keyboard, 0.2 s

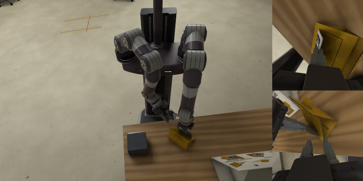R 129 957 584, 56 71 -43, -80 60 -7, 30. L 214 970 521, 12 98 12, -67 17 -72, 0. Base. Camera 1075, -6 75 66, 100 9 0

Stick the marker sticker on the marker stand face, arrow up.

L> a8 f3 s8
